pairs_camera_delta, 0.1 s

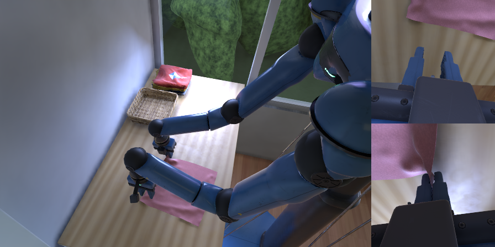R -80 151 1212, 17 59 79, -94 -13 31, 6. L -145 263 942, 4 67 74, 95 20 -24, 29. Base. Camera 1036, 3 -66 -75

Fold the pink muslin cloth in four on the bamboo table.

R: position x=+0 y=+0 z=+0 grip=-6 | base forward=+0 left=+0 turn_left=+0.0
